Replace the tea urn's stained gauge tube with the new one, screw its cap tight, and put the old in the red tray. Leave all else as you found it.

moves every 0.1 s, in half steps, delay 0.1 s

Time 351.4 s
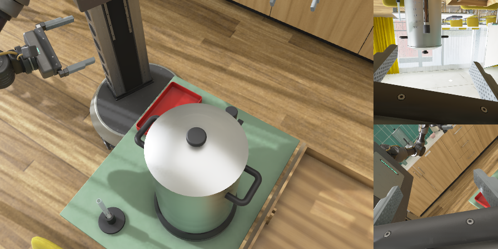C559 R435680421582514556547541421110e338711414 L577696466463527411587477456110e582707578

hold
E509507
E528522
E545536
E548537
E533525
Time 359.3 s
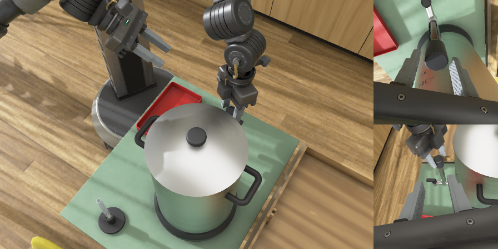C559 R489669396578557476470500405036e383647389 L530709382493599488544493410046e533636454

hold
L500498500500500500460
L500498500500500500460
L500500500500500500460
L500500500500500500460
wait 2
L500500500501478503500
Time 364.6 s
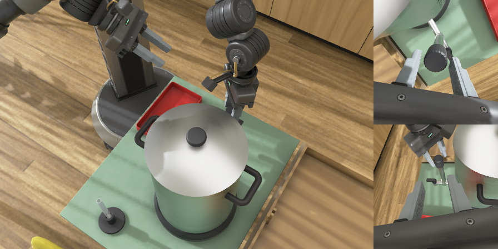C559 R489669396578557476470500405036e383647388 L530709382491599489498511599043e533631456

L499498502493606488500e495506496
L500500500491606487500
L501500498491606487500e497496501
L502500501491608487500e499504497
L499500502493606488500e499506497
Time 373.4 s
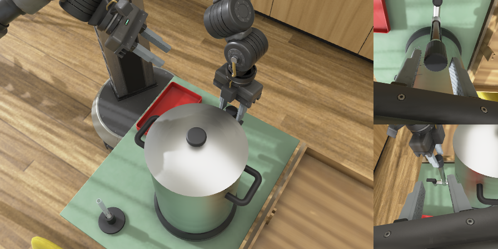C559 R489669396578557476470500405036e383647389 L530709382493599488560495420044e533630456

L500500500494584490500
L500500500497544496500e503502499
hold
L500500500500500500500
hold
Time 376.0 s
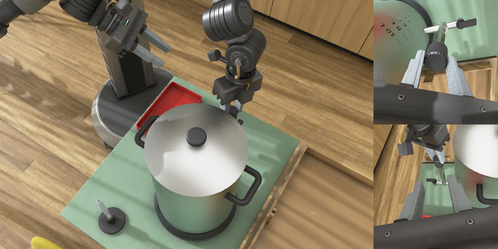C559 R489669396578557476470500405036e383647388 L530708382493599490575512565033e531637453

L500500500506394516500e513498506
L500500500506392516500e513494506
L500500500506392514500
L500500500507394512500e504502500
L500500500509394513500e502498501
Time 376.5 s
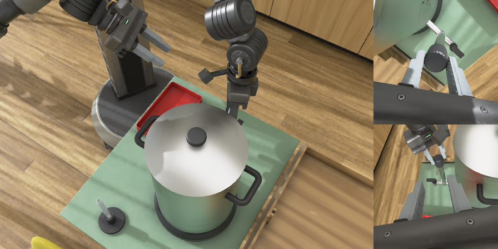C559 R489669396578557476470500405036e383647389 L530708382492599489488510599033e533637453

L499500502509394513500e504496502
L499500502509392513500e504500502
L499500502509392513500e502500501
L499500502509392513500e500500500
L499500502508394515500e503502499
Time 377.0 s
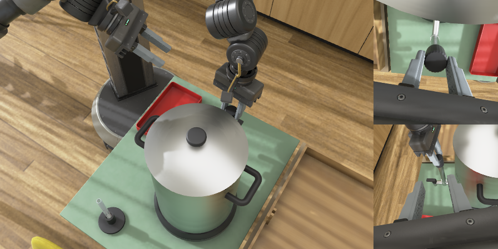C559 R489669396578557476470500405036e383647388 L530708382492599488412499547033e534637454

L500500500508394515500e502502501
L500500500508394515500e502502501
L500500500508400515500
L500500500506434512500
L500500500501474507500
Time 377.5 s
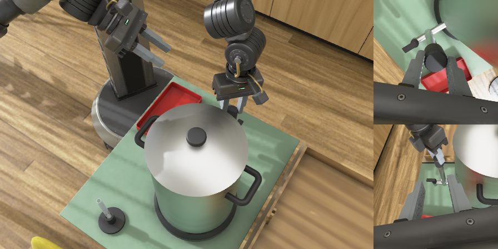C559 R489669396578557476470500405036e383647389 L530708382494599489409489459033e532638453

hold
hold
L500500500498500504514
L500500500498500504511
hold
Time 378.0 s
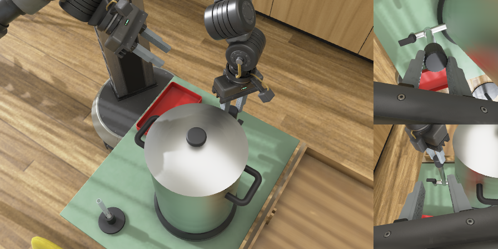C559 R489669396578557476470500405036e383647388 L530708382493599489412489455033e532638453

hold
L500500500497508501500
L498500499495542496500
L500498500494580490500e504478511
L500498500493602488500
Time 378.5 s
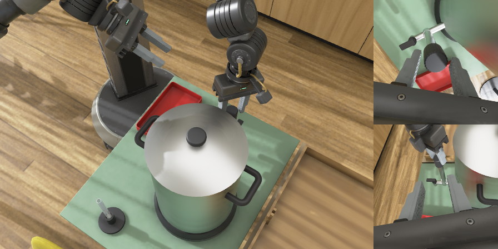C559 R489669396578557476470500405036e383647388 L530708382492599488402490482044e534637454

L499498502493608488500
L499500502493608488500
L502500501491606487500
L500500500490606489500e502486505
L500498500492608489500e501496503
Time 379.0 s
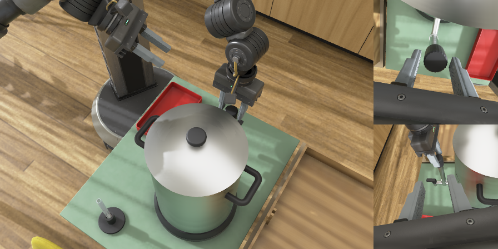C559 R489669396578557476470500405036e383647389 L530708382492599488423501563044e533632456

L500500500493606488500
L500500500491606487500e496500498
L500500500491608487500e498502499
L500500500491606487500e499502497
L500500500493606488500e496502498
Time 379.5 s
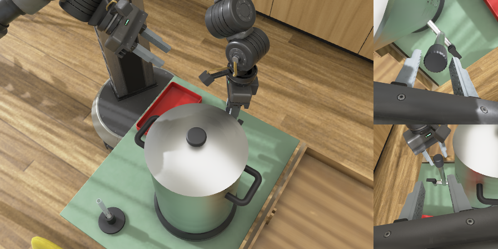C559 R489669396578557476470500405036e383647389 L530708382492599489518512598044e533631456

L499500502493606488500e498502499
L499500502493608488500e499500502
L500498500491606487500e500500500
L500498500491606487500e500500500
L502500501493606488500e502500501
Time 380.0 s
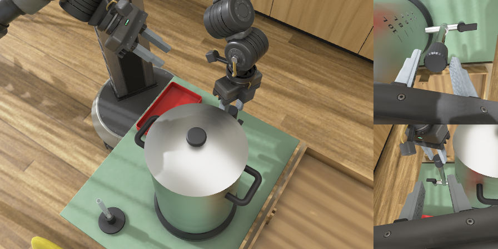C559 R489669396578557476470500405036e383647389 L530708383493599489591511541044e532631456

L502500501493606488500e502500501
L500500500492606489500
L500500500492606489500e502500501
L500498500491608487500e502500501
L500500500491608487500e504500502
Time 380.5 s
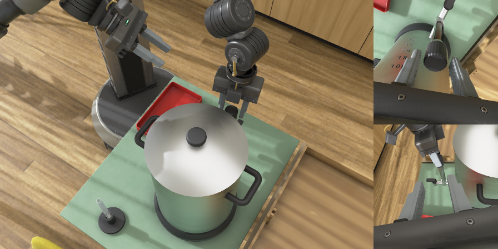C559 R489669396578557476470500405036e383647389 L530708382493599489586501449044e533631456

L500500500491606487500e503502499
L500500500493606488500
L500500500493600488500e502498501
L500500500495566493500
L500498500
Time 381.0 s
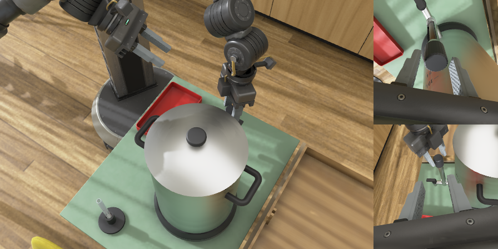C559 R489669396578557476470500405036e383647388 L530708382493599488518489402044e533631456

L501500503500504500500
hold
L500500500
L498498499500500500460
L500500500500500500460
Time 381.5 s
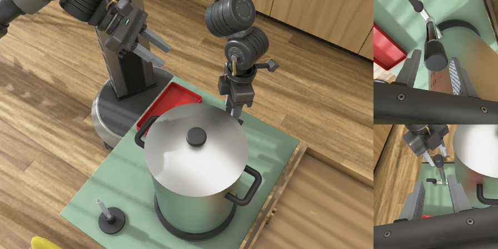C559 R489669396578557476470500405036e383647388 L530708382493599488516489402044e534630456

L500500500500500500460
hold
L500500500500500500490
L500500500500500500490
L500500500501476503490
L500500500505436507500
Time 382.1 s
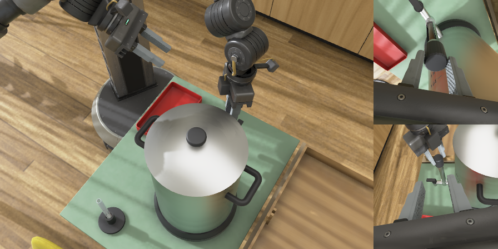C559 R489669396578557476470500405036e383647388 L530708382493599488518490402034e533631456

L500500500507406512500
L500500500507394512500
L500500500507394512500
L500500500509394513500
L499500502509392513500e492512494
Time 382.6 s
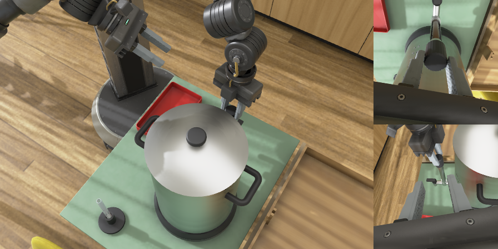C559 R489669396578557476470500405036e383647388 L530708382493599488586500449033e533636454

L499500502509394513500e495504497
L499500502508394515500e500500500
L499500502508394515500e500502500
L499500502508392515500e500502500
L499500502508392515500e502500501
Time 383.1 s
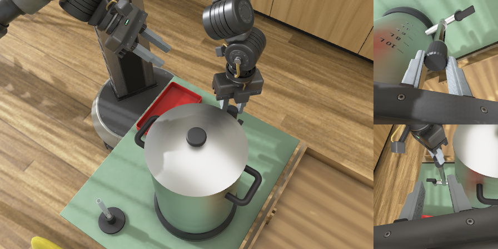C559 R489669396578557476470500405036e383647389 L530708382494599489590510541033e531637453

L499500502507394517500e506500501
L499500502506394516500e509504500
L499500502507392517500e504506497
L500500500509394518500e501504498
L499500502512392517500e495502497
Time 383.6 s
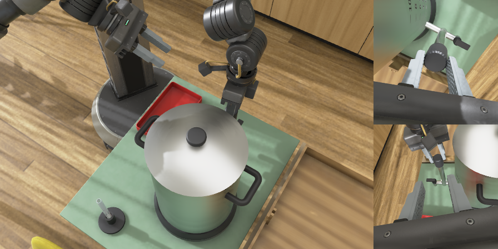C559 R489669396578557476470500405036e383647388 L530708382491599490516511598034e531637453

L499500502515392514500e487502496
L499502502515398511500e491504496
L499502502509408509500e506500501
L499500502505416504500e520492510
L500500500503420504500
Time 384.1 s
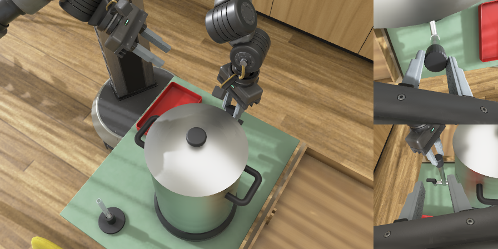C559 R489669396578557476470500405036e383647388 L530708382490599490433501574033e532637453

L500500500501422503500e516494508
L500500500501424503500e514490509
L500500500501442503500
L500500500500470500500
hold
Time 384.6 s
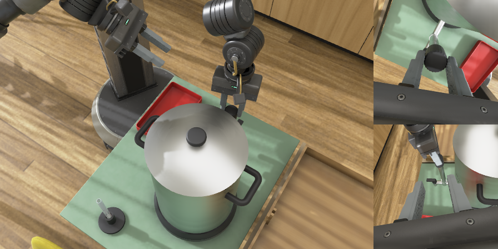C559 R489669396578557476470500405036e383647388 L530708382496599486403499523033e534636454

hold
hold
L500496500
L500494500
L500494500
hold
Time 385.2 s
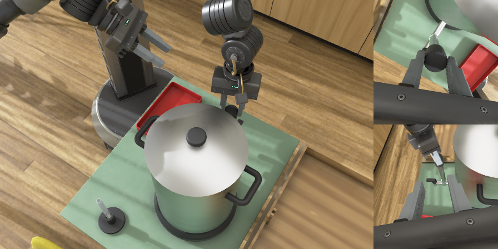C559 R489669396578557476470500405036e383647388 L530707382497599486402500522033e534636454

hold
hold
R521514501500504500500 L499476502
R543532503499508497500 L501454503
R563548503498510495500 L504446502
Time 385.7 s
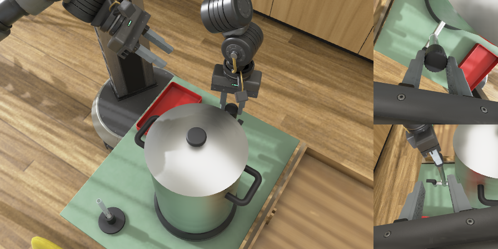C559 R492671396578557474469500405036e384647388 L530704382497599486402500522033e534635455

R572558499499514493500 L510454503e486470511
R578564495499518493500 L522466500494504499500e515468520
R579566493499522493500 L539476501487506496500
R579568492498526495500 L564486500479508492500
R577568488497528496500 L586492501477506489500
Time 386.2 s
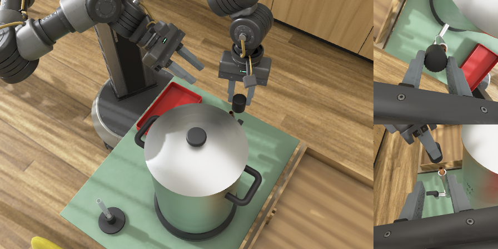C559 R513688394575552460452502412036e409659389 L538694382499598478403505525033e540626461

R564564477496526498500 L598496503476502486500
R549562468496524498500 L602498505474498485500
R532552466496520498500 L598498505475492483500
R520540472498516499500 L590498506478488485500
R509522482498510499500 L576496503482488487500e540502532
